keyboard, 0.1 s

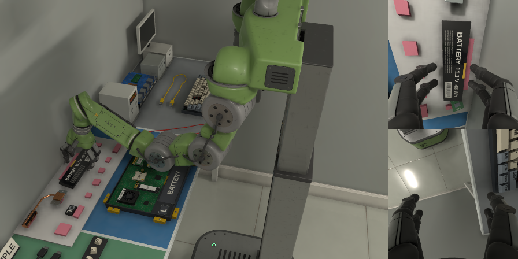R 245 1029 1727, 0 100 0, -87 0 49, 126, tips 18 -74 147, 18 74 147, -18 74 147, -18 -74 147. L -390 1058 1164, -19 98 5, -95 -19 24, 63, tips 18 40 147, 18 -40 147, -18 -39 146, -18 40 146. Base. Camera 1109, 1 62 79, 100 -2 0

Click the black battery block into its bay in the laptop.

L> a2 f5
